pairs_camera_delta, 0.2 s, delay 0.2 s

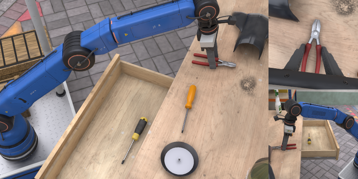R 320 -115 1342, 28 63 73, -28 78 -56, 49. Camera 1191, -2 -59 -80

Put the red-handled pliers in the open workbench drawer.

position x=-11 y=-14 z=-25 rotation rx=-0.1 ry=+1.3 rz=-1.4 grip=-10
